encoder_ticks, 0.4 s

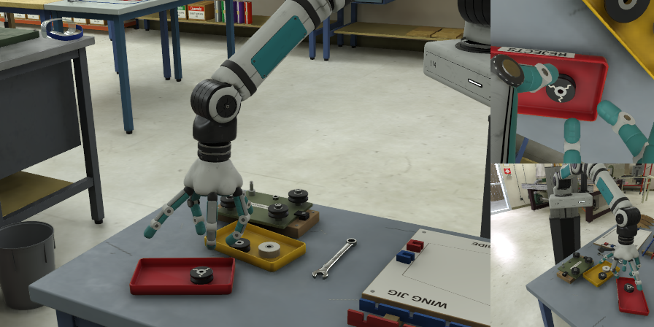R joints -18 68 57 0 50 -95, 744 229 80, 9 3 -100, -39 92 -1, 53, tips 0 -35 147, 112 -36 129, 20 28 147, -20 27 147, -112 -37 129. Torso joints 767. Base. Camera 965 1485 690, -21 -91 -35, -97 24 -4
1838,2819,2698,2047,2614,972,53,0,-35,147,112,-36,129,20,28,147,-20,27,147,-112,-37,129,767,0,0,2048

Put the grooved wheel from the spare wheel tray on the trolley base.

1844,2794,2748,2046,2603,1405,53,0,-35,147,112,-36,130,20,28,147,-20,27,147,-112,-37,129,767,0,0,2048
